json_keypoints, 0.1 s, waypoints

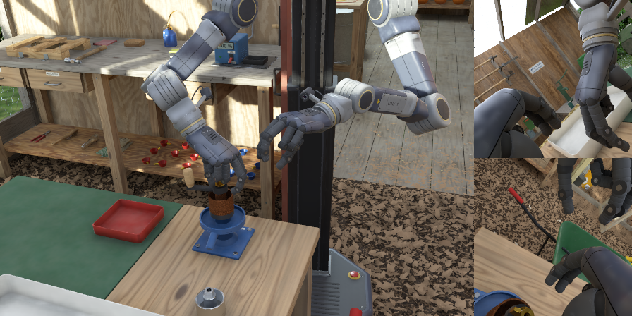R 548 -160 179, 0 0 -100, 33 94 0, 47, tips 15 16 125, 24 78 126, 6 77 125, -10 40 66, -21 39 59. L 557 -49 252, 47 -44 -77, -55 53 -64, 41, tips 15 -19 124, 24 -75 126, 7 -75 125, -10 -40 66, -21 -39 60. Base. Camera 1428 67 723, -86 -19 -47, -19 98 -5
{"right": {"points": [548.7, -159.9, 299.3, 537.3, -191.3, 179.4, 559.1, -128.4, 179.3], "thumb": [14.9, 15.8, 124.6], "index": [23.8, 77.7, 125.6], "middle": [6.0, 76.9, 124.9], "ring": [-9.6, 39.8, 66.3], "little": [-21.2, 39.3, 59.4]}, "left": {"points": [500.8, 4.0, 344.1, 539.6, -32.9, 232.4, 573.7, -65.3, 271.9], "thumb": [15.1, -18.6, 124.4], "index": [23.5, -75.2, 125.5], "middle": [6.8, -74.8, 125.3], "ring": [-10.0, -40.2, 66.2], "little": [-21.3, -39.0, 59.7]}, "base": [0.0, 0.0, 0.000]}

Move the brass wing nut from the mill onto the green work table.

{"right": {"points": [546.8, -160.9, 298.5, 536.5, -189.1, 178.6, 556.1, -132.5, 178.5], "thumb": [14.9, 20.8, 124.6], "index": [23.8, 72.7, 125.6], "middle": [6.0, 72.9, 125.9], "ring": [-9.6, 39.8, 66.4], "little": [-21.1, 39.2, 59.2]}, "left": {"points": [500.9, 4.4, 344.3, 539.8, -32.7, 232.7, 573.6, -64.9, 271.8], "thumb": [15.1, -18.4, 124.4], "index": [23.7, -75.4, 125.6], "middle": [6.8, -75.0, 125.4], "ring": [-10.1, -40.6, 65.8]}, "base": [0.0, 0.1, 0.000]}
